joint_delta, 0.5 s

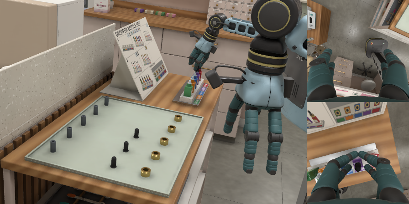R joints 104 127 -99 96 -100 73 -86, 244 -695 978, 28 -19 -94, -56 -83 0, 0, tips 19 -7 130, 19 9 131, -19 24 131, -19 -23 131. L joints 160 85 -131 112 -74 115 -62, 357 403 1162, 0 0 -100, 0 -100 0, 112, tips 19 66 131, 19 -66 131, -19 -66 131, -19 66 131. Torso joints 725. Base. Camera 585 973 1459, -10 -92 -38, -99 6 10

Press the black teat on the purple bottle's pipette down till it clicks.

R468454540456534610496500t500500500i500497500m500500500r500500500 B500500500
